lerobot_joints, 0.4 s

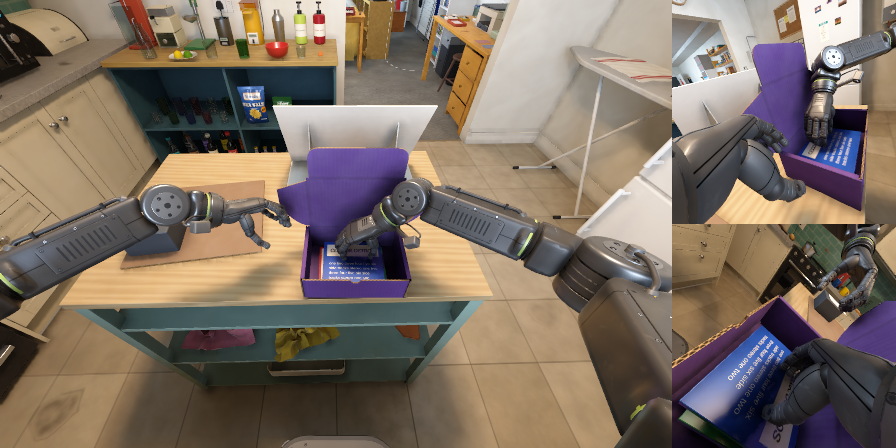R joints 67 35 -79 90 96 -58 -44, 506 -49 905, 0 1 -100, 1 100 1, 48, tips 13 9 104, 17 70 106, 3 70 105, -11 70 102, -23 72 92. L joints 60 61 -68 109 105 -38 -2, 495 127 997, -14 -51 -85, -76 60 -24, 48, tips 13 -10 104, 18 -70 106, 4 -69 105, -11 -70 102, -22 -70 93. Torso joints 745. Base. Head 0 47. Camera 134 2 1414, 68 0 -73, 0 -100 0
{"right_j1.pos": 66.9, "right_j2.pos": 35.3, "right_j3.pos": -78.9, "right_j4.pos": 89.9, "right_j5.pos": 96.0, "right_j6.pos": -57.9, "right_j7.pos": -43.8, "right_grip.pos": 59, "right_thumb_x.pos": 12.6, "right_thumb_y.pos": 9.2, "right_thumb_z.pos": 104.4, "right_index_x.pos": 17.4, "right_index_y.pos": 69.7, "right_index_z.pos": 105.5, "right_middle_x.pos": 3.4, "right_middle_y.pos": 69.8, "right_middle_z.pos": 105.1, "right_ring_x.pos": -10.8, "right_ring_y.pos": 70.4, "right_ring_z.pos": 102.2, "right_little_x.pos": -23.0, "right_little_y.pos": 71.9, "right_little_z.pos": 92.2, "left_j1.pos": 59.5, "left_j2.pos": 61.2, "left_j3.pos": -67.7, "left_j4.pos": 108.6, "left_j5.pos": 104.8, "left_j6.pos": -37.7, "left_j7.pos": -2.3, "left_grip.pos": 59, "left_thumb_x.pos": 12.6, "left_thumb_y.pos": -9.6, "left_thumb_z.pos": 104.4, "left_index_x.pos": 17.5, "left_index_y.pos": -70.1, "left_index_z.pos": 105.8, "left_middle_x.pos": 3.6, "left_middle_y.pos": -69.3, "left_middle_z.pos": 105.4, "left_ring_x.pos": -10.8, "left_ring_y.pos": -70.0, "left_ring_z.pos": 102.4, "left_little_x.pos": -22.5, "left_little_y.pos": -69.6, "left_little_z.pos": 93.1, "t1.pos": 744.5, "forward.pos": 0.0, "left.pos": 0.0, "turn_left.pos": 0.0, "pan.pos": 0.1, "tilt.pos": 46.9}

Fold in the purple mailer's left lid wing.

{"right_j1.pos": 66.4, "right_j2.pos": 34.2, "right_j3.pos": -79.3, "right_j4.pos": 88.0, "right_j5.pos": 96.2, "right_j6.pos": -58.2, "right_j7.pos": -45.2, "right_grip.pos": 60, "right_thumb_x.pos": 12.4, "right_thumb_y.pos": 9.5, "right_thumb_z.pos": 104.4, "right_index_x.pos": 17.4, "right_index_y.pos": 69.5, "right_index_z.pos": 105.5, "right_middle_x.pos": 3.4, "right_middle_y.pos": 69.7, "right_middle_z.pos": 105.7, "right_ring_x.pos": -10.8, "right_ring_y.pos": 70.9, "right_ring_z.pos": 101.5, "right_little_x.pos": -23.0, "right_little_y.pos": 71.9, "right_little_z.pos": 92.2, "left_j1.pos": 56.6, "left_j2.pos": 59.2, "left_j3.pos": -64.3, "left_j4.pos": 95.3, "left_j5.pos": 120.8, "left_j6.pos": -39.7, "left_j7.pos": -2.8, "left_grip.pos": 59, "left_thumb_x.pos": 12.5, "left_thumb_y.pos": -9.3, "left_thumb_z.pos": 104.4, "left_index_x.pos": 17.5, "left_index_y.pos": -69.9, "left_index_z.pos": 105.8, "left_middle_x.pos": 3.5, "left_middle_y.pos": -69.4, "left_middle_z.pos": 105.4, "left_ring_x.pos": -10.8, "left_ring_y.pos": -69.9, "left_ring_z.pos": 102.4, "left_little_x.pos": -22.9, "left_little_y.pos": -72.4, "left_little_z.pos": 92.3, "t1.pos": 744.1, "forward.pos": 0.1, "left.pos": 0.2, "turn_left.pos": 0.0, "pan.pos": 0.0, "tilt.pos": 46.9}
